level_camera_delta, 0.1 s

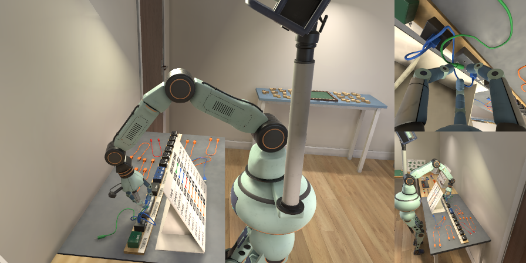R -191 760 978, 36 93 9, -19 -2 98, 29, tips 0 -22 146, 19 11 147, -20 11 146. Base. Camera 843, 2 41 91, 100 -4 0

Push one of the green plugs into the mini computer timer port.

R504502499511471502501t500500500i500500500m500500500 B500500500
